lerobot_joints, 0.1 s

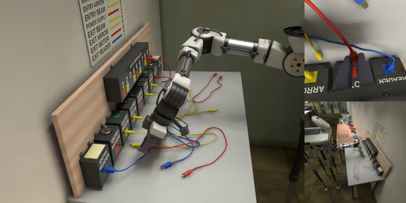R joints 13 101 -99 102 67 -73 84, 758 330 71, 51 10 -86, -20 98 0, 12. Torso joints 637. Base. Camera 516 1052 643, 24 -85 -47, -97 -23 -8
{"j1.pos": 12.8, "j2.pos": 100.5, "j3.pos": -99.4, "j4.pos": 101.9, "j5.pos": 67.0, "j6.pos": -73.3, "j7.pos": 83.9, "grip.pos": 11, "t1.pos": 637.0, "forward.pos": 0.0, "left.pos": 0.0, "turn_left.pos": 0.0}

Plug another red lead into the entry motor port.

{"j1.pos": 9.4, "j2.pos": 98.9, "j3.pos": -101.2, "j4.pos": 91.7, "j5.pos": 66.3, "j6.pos": -74.9, "j7.pos": 86.9, "grip.pos": 0, "t1.pos": 638.0, "forward.pos": 0.1, "left.pos": 0.0, "turn_left.pos": 0.0}
